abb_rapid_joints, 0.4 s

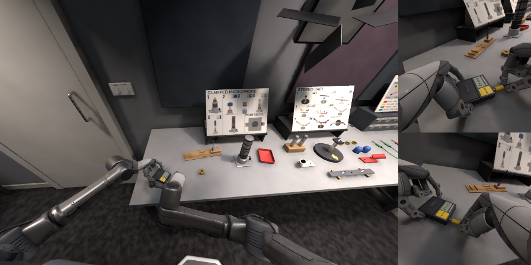R joints 30 -1 -75 89 -14 -85 111, 483 194 16, 12 35 -93, 95 -30 0, 0, tips 17 44 134, 18 59 135, 7 49 68, -11 46 60. L joints 5 50 -24 110 58 -47 20, 532 294 18, -11 -41 -91, -96 27 0, 37, tips 13 -16 131, 19 -91 133, 7 -48 68, -11 -47 60. Torso joints 801. Base. Camera 137 12 708, 75 8 -66, 11 -99 0
T_ROB_R: MoveAbsJ [29.5,-1.5,-75.5,88.8,-13.9,-84.9,110.7], vmax, fine, tool0;
T_ROB_R: g_MoveTo 0.0;
T_ROB_R: Set_thumb [17.4,43.7,134.3];
T_ROB_R: Set_index [17.6,59.1,134.9];
T_ROB_R: Set_middle [7.2,48.6,67.9];
T_ROB_R: Set_ring [-10.9,46.4,60.1];
T_ROB_L: MoveAbsJ [4.8,49.8,-24.4,110.1,58.4,-47.4,20.1], vmax, fine, tool0;
T_ROB_L: g_MoveTo 37.3;
T_ROB_L: Set_thumb [13.2,-16.3,131.5];
T_ROB_L: Set_index [19.4,-91.1,133.2];
T_ROB_L: Set_middle [7.0,-48.5,67.9];
T_ROB_L: Set_ring [-10.8,-47.0,60.1];
Set_torso [800.7];
Set_base [0.0,0.0,0.0];

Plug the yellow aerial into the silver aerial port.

T_ROB_R: MoveAbsJ [31.4,-1.1,-77.1,88.6,-12.1,-85.2,112.8], vmax, fine, tool0;
T_ROB_R: Set_thumb [14.4,51.7,131.3];
T_ROB_R: Set_index [18.6,51.8,132.3];
T_ROB_R: Set_middle [7.2,48.5,67.7];
T_ROB_R: Set_ring [-10.8,45.9,60.2];
T_ROB_L: MoveAbsJ [4.7,49.6,-24.4,109.9,58.4,-46.9,19.6], vmax, fine, tool0;
T_ROB_L: g_MoveTo 22.8;
T_ROB_L: Set_thumb [26.2,-54.3,118.5];
T_ROB_L: Set_index [20.4,-47.1,120.2];
T_ROB_L: Set_ring [-10.8,-47.1,60.1];
Set_base [0.2,-0.1,0.0];
